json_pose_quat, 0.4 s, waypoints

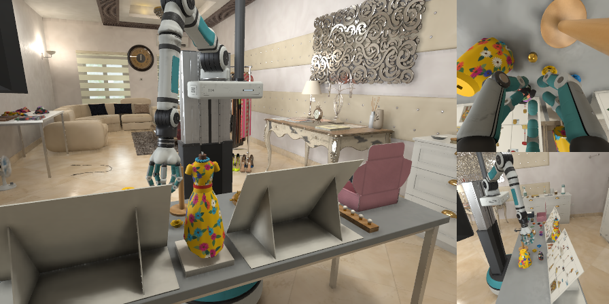R 405 -312 137, 12 -11 -99, 92 40 7, 35, tips 0 -25 146, 24 -8 147, 15 20 146, -15 21 146, -24 -8 147. Base. Camera 1306 -432 493, -90 37 -24, 38 93 1
{"arm": {"position": [0.405, -0.312, 0.137], "rotation": [0.082, 0.549, 0.831, -0.013], "gripper": 0.035, "thumb": [0.000, -0.025, 0.146], "index": [0.024, -0.008, 0.147], "middle": [0.015, 0.020, 0.146], "ring": [-0.015, 0.021, 0.146], "little": [-0.024, -0.008, 0.147]}, "base": [0.000, 0.000, 0.000]}

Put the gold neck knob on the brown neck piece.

{"arm": {"position": [0.389, -0.319, 0.049], "rotation": [0.001, 0.459, 0.889, -0.002], "middle": [0.015, 0.021, 0.146], "ring": [-0.015, 0.021, 0.147], "little": [-0.024, -0.007, 0.146]}}
